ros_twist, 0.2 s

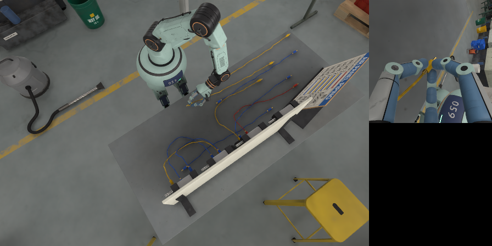R 324 -16 916, -3 -82 -57, -87 -25 41, 10, tips 0 -13 145, 10 6 144, -11 10 146. Base. Camera 844 -285 2083, -35 13 -93, 54 84 -8

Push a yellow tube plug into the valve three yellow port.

twist: {linear: {x: 0.004, y: -0.061, z: 0.011}, angular: {x: 0.00, y: 0.00, z: 0.00}}
gripper: {position: 0.000}
thumb: {thumb_x: 0.000, thumb_y: 0.000, thumb_z: 0.000}
index: {index_x: 0.000, index_y: 0.000, index_z: 0.000}
middle: {middle_x: 0.000, middle_y: 0.000, middle_z: 0.000}
cmd_vel: {linear: {x: 0.000, y: 0.000}, angular: {z: 0.00}}
